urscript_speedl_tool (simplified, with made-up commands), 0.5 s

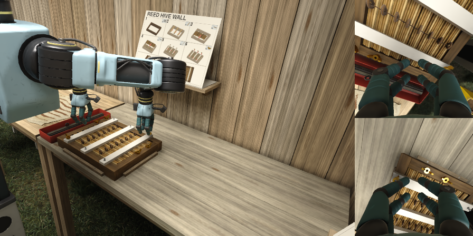R -107 520 925, 1 100 1, -17 1 -99, 15, tips 19 -16 131, 19 16 131, -19 15 131, -19 -15 131. L -404 521 985, -1 100 -1, -17 -1 -98, 15, tips 19 15 131, 19 -15 131, -19 -15 131, -19 16 131. Base. Camera 633, 3 44 90, 100 -7 0

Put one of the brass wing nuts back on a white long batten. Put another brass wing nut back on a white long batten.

right: speedl(in_tool([-0.027, 0.132, 0.009, 0.01, -0.01, -1.66]), a=5)
right: rq_move(220)
right: set_thumb([0.000, 0.000, 0.000])
right: set_index([0.000, 0.000, 0.000])
right: set_middle([0.000, 0.000, 0.000])
right: set_ring([0.000, 0.000, 0.000])
left: speedl(in_tool([0.097, -0.226, 0.005, 0.00, 0.00, -1.72]), a=5)
left: rq_move(221)
left: set_thumb([0.000, 0.000, 0.000])
left: set_index([0.000, 0.000, 0.000])
left: set_middle([0.000, 0.000, 0.000])
left: set_ring([0.000, 0.000, 0.000])
set_base([0.000, 0.000, 0.000])
